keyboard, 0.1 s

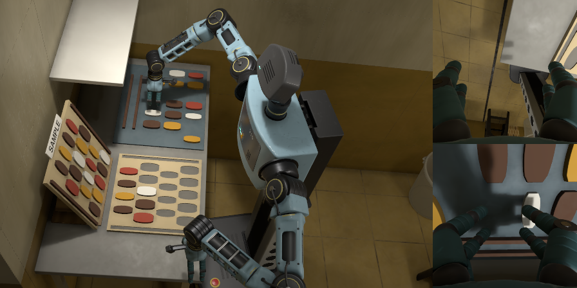R -91 1567 1358, 0 100 -1, -2 -1 -100, 44, tips 19 -30 131, 19 30 131, -19 30 131, -19 -29 131. L 88 1457 588, 0 100 0, -20 0 98, 112, tips 19 66 131, 19 -66 131, -19 -66 131, -19 66 131. Base. Camera 1628, 9 81 58, 99 -11 0

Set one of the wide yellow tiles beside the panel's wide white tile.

R> w23
